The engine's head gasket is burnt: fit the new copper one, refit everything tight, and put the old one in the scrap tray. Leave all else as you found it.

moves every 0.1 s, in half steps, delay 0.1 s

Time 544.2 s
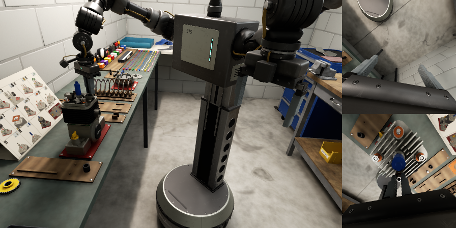C529 R417595463500600500413500550012e424502521 L553555356500600500565500424110e606476390

R500500500500370500500
R500500500500372500500e498504501
R500500500500372500500
R500500500500370500500e495506504
R500500500500372500500
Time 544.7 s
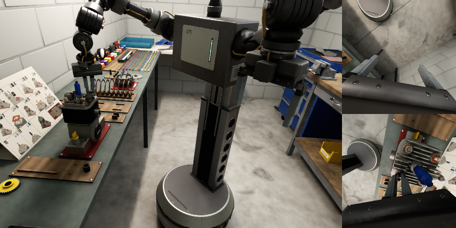C529 R417595463500600500422500437012e424501520 L553555356500600500565500424110e606476390

R500500500499380498500
R500500500500420500500
R500500500500464500500
hold
hold
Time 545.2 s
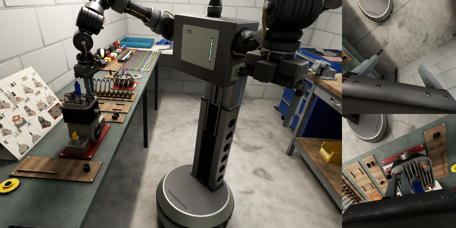C529 R417595463500600500479500402012e425500520 L553555356500600500565500424110e606476390

R500500500500500500510
R500500500500500500509
hold
hold
R498500501500510500500
